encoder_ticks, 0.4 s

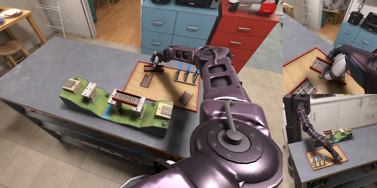R joints 68 60 -99 49 113 -19 22, 584 -488 50, 26 34 -90, 80 -60 0, 56, tips 13 5 104, 20 74 105, 5 74 105, -9 34 55, -18 33 50. Torso joints 736. Base. Head -37 53. Camera 110 -48 599, 48 -36 -80, -60 -80 0
2822,2731,922,2601,3336,1837,2299,56,13,5,104,20,74,105,5,74,105,-9,34,55,-18,33,50,736,0,0,2048,1628,2647

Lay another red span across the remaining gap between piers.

2746,2687,1004,2522,3398,1836,2193,57,13,4,104,20,74,105,5,73,105,-9,34,55,-18,33,50,736,0,0,2048,1628,2647
